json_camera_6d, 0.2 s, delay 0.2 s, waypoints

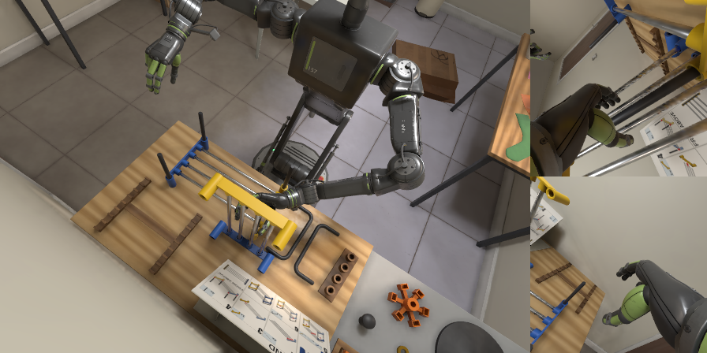R -304 -279 825, -34 71 61, -29 54 -79, 82, tips 15 -1 125, 24 95 126, 6 95 126, -10 40 66, -22 39 59. L -48 147 854, -54 72 -43, 83 53 -16, 72, tips 15 -4 125, 21 -90 125, 4 -91 125, -12 -91 122, -27 -93 108. Base. Camera 1037, 11 -45 -89
{"right": {"position": [-0.304, -0.279, 0.825], "rotation": [0.894, 0.448, -0.028, -0.294, 0.537, -0.791], "gripper": 0.082, "thumb": [0.015, -0.001, 0.125], "index": [0.024, 0.095, 0.126], "middle": [0.006, 0.095, 0.126], "ring": [-0.010, 0.040, 0.066], "little": [-0.022, 0.039, 0.059]}, "left": {"position": [-0.048, 0.147, 0.854], "rotation": [-0.111, 0.450, 0.886, 0.834, 0.527, -0.164], "gripper": 0.072, "thumb": [0.015, -0.004, 0.125], "index": [0.021, -0.090, 0.125], "middle": [0.004, -0.091, 0.125], "ring": [-0.012, -0.091, 0.122], "little": [-0.027, -0.093, 0.108]}, "base": [0.000, 0.000, 0.000]}

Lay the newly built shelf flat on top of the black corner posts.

{"right": {"position": [-0.305, -0.279, 0.826], "rotation": [0.894, 0.447, -0.025, -0.292, 0.540, -0.790], "gripper": 0.083, "thumb": [0.014, -0.002, 0.125], "index": [0.024, 0.096, 0.125], "middle": [0.007, 0.095, 0.126], "ring": [-0.009, 0.040, 0.065], "little": [-0.021, 0.039, 0.059]}, "left": {"position": [-0.053, 0.152, 0.849], "rotation": [-0.111, 0.450, 0.886, 0.834, 0.527, -0.163], "gripper": 0.072, "thumb": [0.015, -0.003, 0.125], "index": [0.021, -0.089, 0.125], "middle": [0.004, -0.091, 0.125], "ring": [-0.012, -0.091, 0.122], "little": [-0.027, -0.093, 0.108]}, "base": [0.000, 0.000, 0.000]}
